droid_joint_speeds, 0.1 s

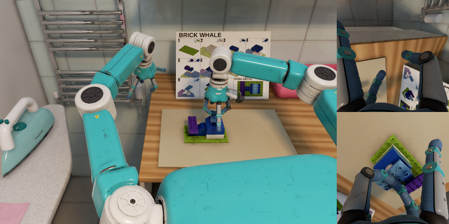R joints 107 30 -72 75 102 -97 -14, 495 -30 98, 0 -1 -100, 12 99 0, 0, tips 0 -6 109, 81 0 120, 0 3 109, -82 0 119. L joints 102 41 -68 53 -95 85 72, 680 200 139, 36 -4 -93, 74 62 26, 46, tips 0 30 123, 94 0 110, 0 -29 123, -97 0 108. Torso joints 298. Base. Camera -261 229 667, 81 -10 -58, -13 -99 -1

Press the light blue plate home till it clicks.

[0.31, 0.03, 0.04, -0.20, 0.24, -0.21, -0.09, 1.00, 0.000, -0.094, 0.027, 0.040, 0.000, -0.031, 0.000, 0.118, 0.030, -0.052, 0.000, -0.035, -0.01, 0.03, 0.00, 0.07, 0.00, 0.00, 0.03, 0.64, 0.000, 0.000, 0.000, 0.000, 0.000, 0.000, 0.000, 0.000, 0.000, 0.000, 0.000, 0.000, 0.004, 0.000, 0.000, 0.00]
